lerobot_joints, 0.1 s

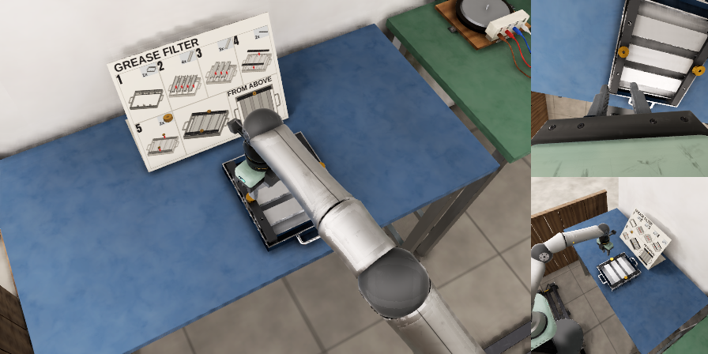R joints -31 46 -31 63 23 76 164, 661 169 161, 0 0 -100, 33 -94 0, 33. Torso joints 504. Base. Camera 193 423 1113, 44 -25 -86, -44 -90 3
{"j1.pos": -31.1, "j2.pos": 46.2, "j3.pos": -31.2, "j4.pos": 62.7, "j5.pos": 22.6, "j6.pos": 76.5, "j7.pos": 163.6, "grip.pos": 30, "t1.pos": 504.2, "forward.pos": 0.0, "left.pos": 0.0, "turn_left.pos": 0.0}

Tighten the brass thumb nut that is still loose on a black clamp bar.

{"j1.pos": -31.6, "j2.pos": 44.9, "j3.pos": -31.4, "j4.pos": 63.4, "j5.pos": 22.1, "j6.pos": 77.3, "j7.pos": 163.8, "grip.pos": 30, "t1.pos": 504.1, "forward.pos": 0.0, "left.pos": -0.3, "turn_left.pos": 0.0}
